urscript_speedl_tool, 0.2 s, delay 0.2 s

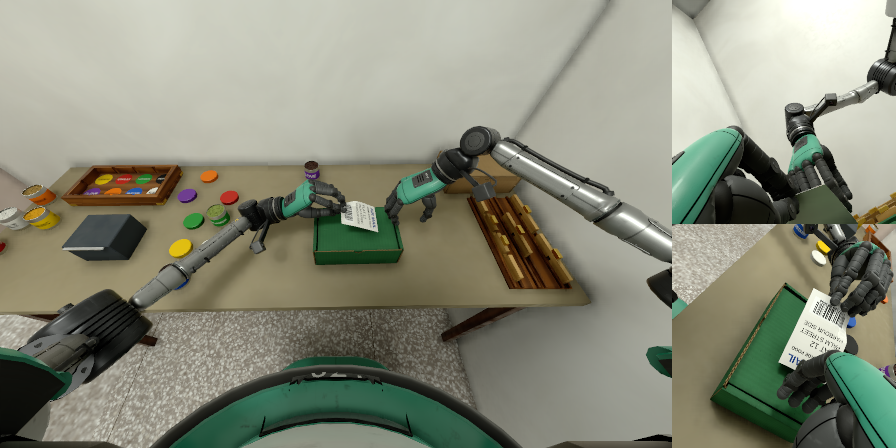R 184 441 348, 14 99 -2, -99 14 4, 50, tips 15 14 124, 21 79 125, 4 79 125, -13 80 122, -27 82 109. L 10 408 353, 94 35 5, -35 94 -2, 0, tips 15 -41 124, 21 -51 126, 5 -54 124, -12 -49 121, -27 -50 109. Base. Head 0 49. Camera 1345, 0 80 60, 100 0 0

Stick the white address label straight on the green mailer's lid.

speedl(in_tool([0.000, 0.000, 0.000, 0.00, 0.00, 0.00]), a=5) # right
rq_move(123) # right
set_thumb([0.000, 0.000, 0.000]) # right
set_index([0.000, 0.000, 0.000]) # right
set_middle([0.000, 0.000, 0.000]) # right
set_ring([0.000, 0.000, 0.000]) # right
set_little([0.000, 0.000, 0.000]) # right
speedl(in_tool([0.000, 0.000, 0.000, 0.00, 0.02, 0.01]), a=5) # left
rq_move(254) # left
set_thumb([0.000, 0.000, 0.000]) # left
set_index([0.000, 0.000, 0.000]) # left
set_middle([0.000, 0.000, 0.000]) # left
set_ring([0.000, 0.000, 0.000]) # left
set_little([0.000, 0.000, 0.000]) # left
set_base([0.000, 0.000, 0.00])
set_head([0.00, 0.00])
